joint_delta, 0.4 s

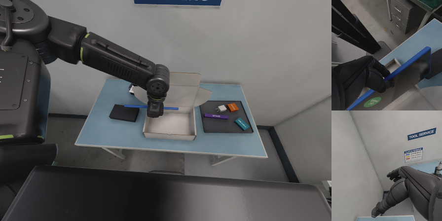R joints 22 143 -9 143 -109 75 -2, 381 -429 522, 78 -23 -58, -28 -96 0, 81, tips 13 -10 103, 18 89 104, 3 90 105, -11 90 102, -24 88 86. L joints 109 22 -120 118 98 -70 -88, 406 85 237, 57 15 -81, 82 -5 57, 5, tips 14 -25 104, 18 -43 105, 7 -43 104, -10 -43 102, -22 -46 91. Torso joints 825. Base. Head 4 58. Camera 123 4 681, 53 3 -85, 6 -100 0

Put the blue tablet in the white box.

R502501501501501500500500 L478341526374552512532495t505461477i498522487m498509495r501503499l500500500 B500500500
